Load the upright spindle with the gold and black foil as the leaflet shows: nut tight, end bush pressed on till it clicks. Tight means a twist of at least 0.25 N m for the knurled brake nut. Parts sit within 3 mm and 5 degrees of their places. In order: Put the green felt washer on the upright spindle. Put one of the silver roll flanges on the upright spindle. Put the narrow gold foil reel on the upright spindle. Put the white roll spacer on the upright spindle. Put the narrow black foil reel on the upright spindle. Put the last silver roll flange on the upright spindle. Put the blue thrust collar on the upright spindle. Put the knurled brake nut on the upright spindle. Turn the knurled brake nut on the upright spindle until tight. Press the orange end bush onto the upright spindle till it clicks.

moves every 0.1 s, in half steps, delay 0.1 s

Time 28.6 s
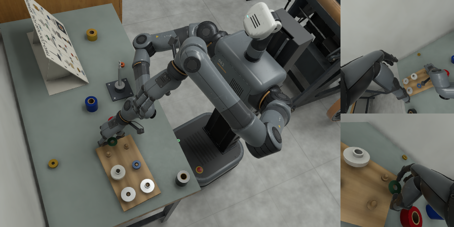C560 R478811380500600500409500460022t517519608i526572609m506544566r487541559e506770483 L515711371501600500582500557096t517513622i529394623m506393625r482393621e600703340

R492488442501516502500
R490506441501516502500
R493506457500510500500
R497502477500506500500
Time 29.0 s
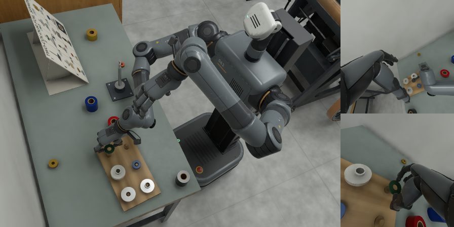C560 R477808369500600500405500469022t517519608i526572609m506544566r487541559e507769470 L515711371501600500582500557096t517513622i529394623m506393625r482393621e600703341

hold
hold
R500500500498500501500
hold
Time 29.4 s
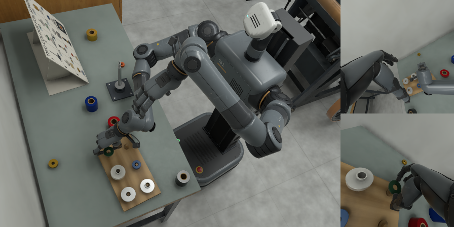C560 R476808367500600500404500471022t517519608i526572609m506544566r487541559e508769466 L515711371501600500582500557096t517513622i529394623m506393625r482393621e600703340

hold
R498514504e498498507
R496528508
R496532508
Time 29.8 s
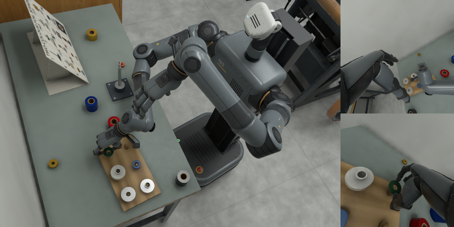C560 R476810368500600500404500471022t517519608i526572609m506544566r487541559e508769466 L515711371501600500582500557096t517513622i529394623m506393625r482393621e600703340

R498532507
R499526506
R500520503
R500514500
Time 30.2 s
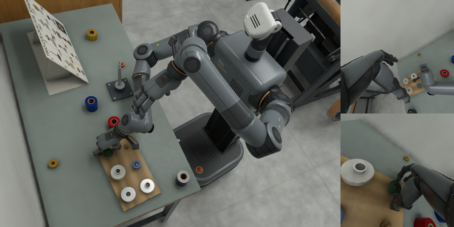C560 R476816369500600500404500471022t517519608i526572609m506544566r487541559e508771468 L515711371501600500582500557096t517513622i529394623m506393625r482393621e600703340

R500514500
hold
hold
hold
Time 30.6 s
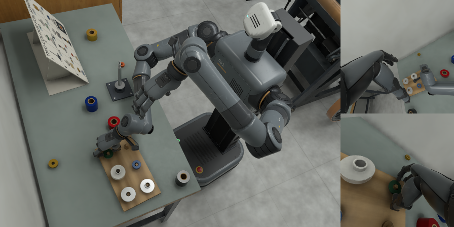C560 R475819369500600500404500471022t517519608i526572609m506544566r487541559e509772468 L515711371501600500582500557096t517513622i529394623m506393625r482393621e600703340

hold
Rt501503499i500497499m500500499r500501499
Rt500501500i500499500m500500499r500501500
Rt500499500i500501500m500500501r500499500
Rt500498500i500502500m500500501r500499501
Rt500497500i500503500
Rt500494503i501507503m500500503r500500503
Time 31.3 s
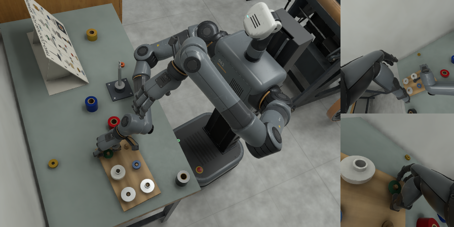C560 R476819369500600500404500471024t517518608i526573609m506544566r487541559e509772468 L515711371501600500582500557096t517513622i529394623m506393625r482393621e600703340

Rt500491508i501510509m500500506r500499505
Ri500507508m500500506r500499506
Ri500505505m500500505
Rt500498502r500500503
